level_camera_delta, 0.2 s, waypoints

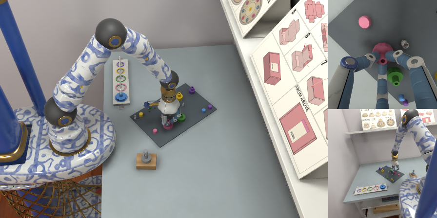R 21 1180 943, 0 100 0, 40 0 92, 11, tips 0 -13 147, 13 7 147, -11 7 147. Base. Camera 1220, 0 76 65, 100 0 0

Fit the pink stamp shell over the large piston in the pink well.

R499494500500500500489t500511494i486492491m514492491 B500500500
